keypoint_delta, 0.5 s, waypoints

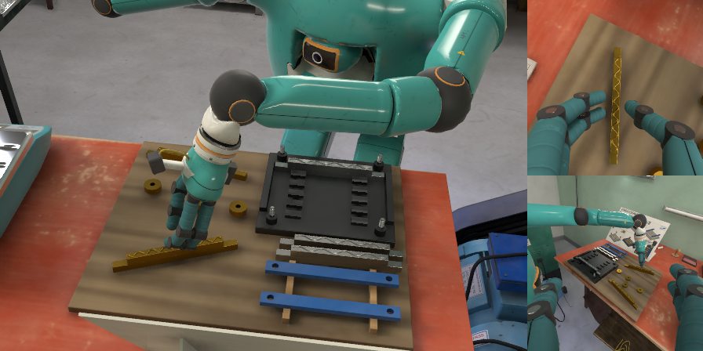R -127 408 1120, 42 32 -85, -83 -23 -50, 126, tips 0 -75 146, 12 74 147, -12 74 147. L -106 653 671, -37 92 -9, -28 -1 96, 22, tips 0 20 146, 12 -19 146, -12 -19 147. Base. Camera 725, 2 63 78, 100 -3 0

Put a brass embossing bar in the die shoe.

R500500500 L502538504499499492497498501t500500500i500500500m500500500 B500500500
